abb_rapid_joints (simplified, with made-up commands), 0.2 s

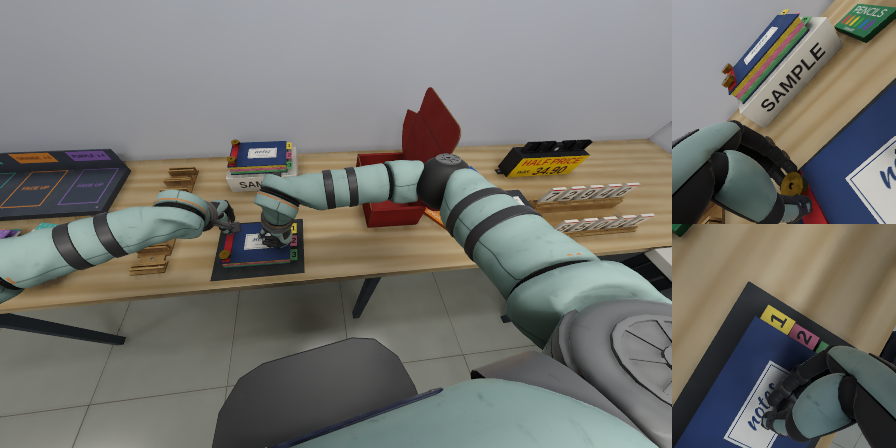R joints 78 28 -76 97 -136 85 -4, 462 63 52, 33 71 -62, -27 -56 -78, 4, tips 13 31 105, 18 48 105, 3 47 105. L joints 67 56 -72 111 60 -79 97, 518 148 52, -1 1 -100, -100 10 1, 21, tips 13 -22 105, 18 -56 106, 3 -55 106. Torso joints 232. Base. Camera 138 -21 545, 54 -17 -82, -25 -97 4
T_ROB_R: MoveAbsJ [77.8,28.2,-75.7,96.7,-135.7,84.5,-4.5], v10, fine, tool0;
T_ROB_R: g_MoveTo 4.3;
T_ROB_R: Set_thumb [12.6,30.5,104.8];
T_ROB_R: Set_index [17.8,47.7,105.1];
T_ROB_R: Set_middle [3.5,47.1,105.3];
T_ROB_L: MoveAbsJ [67.2,55.9,-72.1,111.3,60.0,-79.4,97.2], v10, fine, tool0;
T_ROB_L: g_MoveTo 20.7;
T_ROB_L: Set_thumb [13.0,-22.3,104.9];
T_ROB_L: Set_index [17.9,-56.3,105.6];
T_ROB_L: Set_middle [3.4,-54.9,105.8];
Set_torso [231.5];
Set_base [0.0,0.0,0.0];

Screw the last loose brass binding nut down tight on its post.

T_ROB_R: MoveAbsJ [76.9,27.8,-76.2,95.9,-136.6,83.5,-4.2], v30, fine, tool0;
T_ROB_R: g_MoveTo 17.7;
T_ROB_R: Set_thumb [12.2,30.7,104.0];
T_ROB_R: Set_index [17.8,48.5,105.5];
T_ROB_R: Set_middle [2.5,74.8,110.4];
T_ROB_L: MoveAbsJ [68.7,61.0,-74.5,107.3,67.2,-53.8,55.9], v150, fine, tool0;
T_ROB_L: g_MoveTo 1.9;
T_ROB_L: Set_thumb [15.1,-46.6,95.8];
T_ROB_L: Set_index [16.9,-42.0,100.5];
T_ROB_L: Set_middle [3.4,-47.2,102.1];
Set_base [0.0,-0.1,0.0];
